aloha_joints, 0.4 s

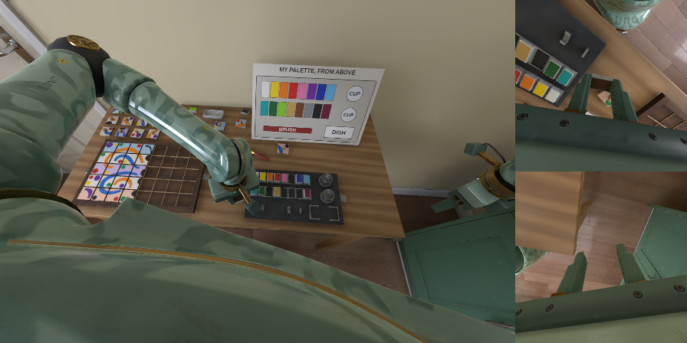R joints 74 71 -88 104 104 -89 21, 421 -397 106, 0 -1 -100, 64 -77 1, 44. L joints 84 35 -116 132 85 -87 -12, 276 132 70, -1 1 -100, -63 77 1, 29. Torso joints 365. Base. Camera 118 20 583, 44 15 -88, 31 -95 0
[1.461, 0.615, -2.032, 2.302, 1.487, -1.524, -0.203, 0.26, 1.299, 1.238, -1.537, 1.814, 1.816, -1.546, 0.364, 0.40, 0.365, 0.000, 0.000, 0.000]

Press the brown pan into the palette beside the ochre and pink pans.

[1.465, 0.385, -1.943, 2.042, 1.625, -1.511, 0.396, 0.00, 1.299, 1.238, -1.537, 1.813, 1.816, -1.545, 0.362, 0.40, 0.365, 0.000, 0.000, 0.000]
